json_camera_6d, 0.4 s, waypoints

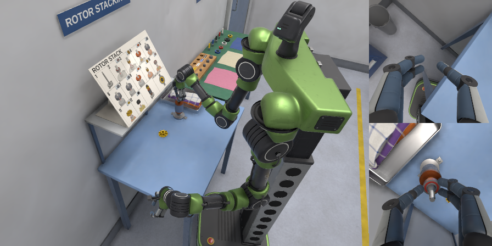R -36 -165 1587, -3 74 67, 50 59 -63, 26, tips 0 -21 145, 12 22 146, -12 22 146. L -134 382 1100, -49 59 64, -13 -78 62, 24, tips 0 21 146, 12 -20 147, -12 -20 146. Base. Camera 1153, 2 -71 -70
{"right": {"position": [-0.036, -0.165, 1.587], "rotation": [0.867, -0.314, 0.387, 0.497, 0.593, -0.633], "gripper": 0.026, "thumb": [0.000, -0.021, 0.145], "index": [0.012, 0.022, 0.146], "middle": [-0.012, 0.022, 0.146]}, "left": {"position": [-0.134, 0.382, 1.100], "rotation": [-0.864, -0.217, -0.455, -0.130, -0.775, 0.618], "gripper": 0.024, "thumb": [0.000, 0.021, 0.146], "index": [0.012, -0.020, 0.147], "middle": [-0.012, -0.020, 0.146]}, "base": [0.000, 0.000, 0.000]}

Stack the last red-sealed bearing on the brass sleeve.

{"right": {"position": [-0.036, -0.161, 1.591], "rotation": [0.867, -0.314, 0.387, 0.497, 0.593, -0.633], "gripper": 0.011, "thumb": [0.000, -0.013, 0.142], "index": [0.012, 0.015, 0.144], "middle": [-0.012, 0.016, 0.144]}, "left": {"position": [-0.134, 0.383, 1.100], "rotation": [-0.863, -0.218, -0.456, -0.130, -0.776, 0.617], "gripper": 0.024, "thumb": [0.000, 0.021, 0.146], "index": [0.012, -0.020, 0.147], "middle": [-0.012, -0.019, 0.146]}, "base": [0.000, 0.000, 0.000]}
